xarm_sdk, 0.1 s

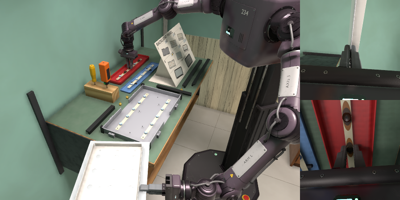R 463 -627 25, 0 1 -100, 73 -68 -1, 14. L 627 333 68, 94 -33 0, 0 0 100, 1. Base. Camera 723 747 755, -23 -77 -59, -96 29 -1
right.set_servo_cartesian([463.1, -626.7, 24.8, -179.7, -0.1, 47.1])
right.set_gripper_position(112)
left.set_servo_cartesian([626.7, 332.7, 68.3, 90.2, 0.3, 70.6])
left.set_gripper_position(11)
base.move(0.0, 0.0, 0.0)

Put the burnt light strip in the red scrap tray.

right.set_servo_cartesian([463.0, -627.0, 19.4, -179.9, -0.1, 47.2])
right.set_gripper_position(3)
left.set_servo_cartesian([625.8, 332.8, 69.9, 89.5, 0.4, 70.6])
left.set_gripper_position(0)
